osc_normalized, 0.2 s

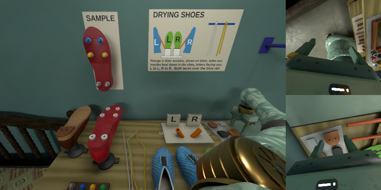R 12 -803 814, 0 1 -100, -64 77 1, 64. L 313 177 724, 0 0 -100, 0 -100 0, 110. Base. Head -55 25. Camera 182 -76 1267, 52 -74 -42, -82 -57 0

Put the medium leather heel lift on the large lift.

[0.015, -0.011, -0.063, -0.008, 0.012, 0.052, -0.17, 0.000, 0.000, 0.000, 0.000, 0.000, 0.000, -1.00, 0.000, 0.000, 0.000, 0.000, 0.000]
